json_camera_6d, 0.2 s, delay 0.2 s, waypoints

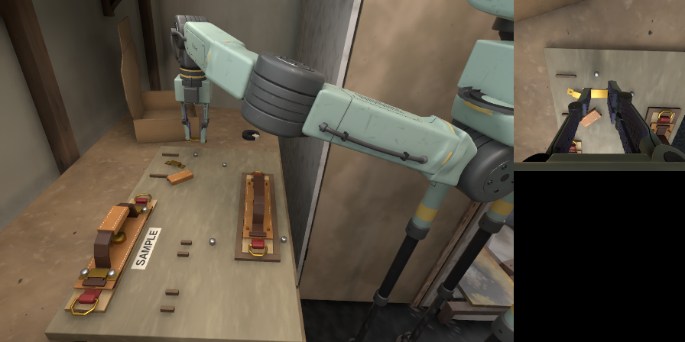R -164 -101 763, -8 84 54, 100 6 6, 27. Base. Camera 436, 6 -84 -53
{"arm": {"position": [-0.164, -0.101, 0.763], "rotation": [-0.019, -0.540, 0.842, 0.997, 0.057, 0.059], "gripper": 0.027}, "base": [0.000, 0.000, 0.000]}

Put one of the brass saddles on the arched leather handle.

{"arm": {"position": [-0.117, -0.083, 0.734], "rotation": [-0.030, -0.536, 0.843, 0.998, 0.036, 0.058], "gripper": 0.017}, "base": [0.001, 0.000, 0.000]}
